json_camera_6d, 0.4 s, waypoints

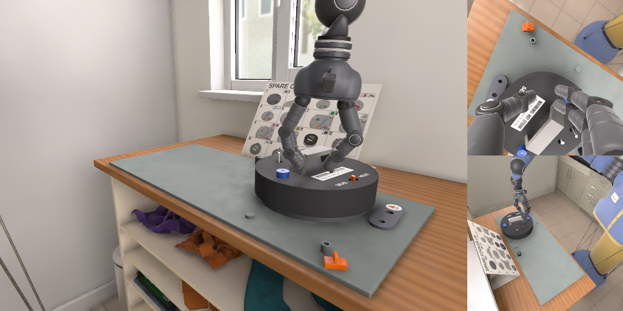R 152 6 539, -7 95 30, -94 -16 30, 33, tips 0 -28 177, 15 27 178, -15 27 178. Base. Camera 278, -1 -96 -27
{"arm": {"position": [0.152, 0.006, 0.539], "rotation": [-0.329, 0.262, -0.907, -0.942, -0.159, 0.295], "gripper": 0.033, "thumb": [0.000, -0.028, 0.177], "index": [0.015, 0.027, 0.178], "middle": [-0.015, 0.027, 0.178]}, "base": [0.000, 0.000, 0.000]}

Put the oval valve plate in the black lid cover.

{"arm": {"position": [0.214, 0.018, 0.507], "rotation": [0.262, 0.263, -0.929, -0.959, -0.035, -0.281], "gripper": 0.032, "thumb": [0.000, -0.028, 0.177], "index": [0.015, 0.028, 0.178], "middle": [-0.015, 0.026, 0.178]}, "base": [0.000, 0.000, 0.000]}
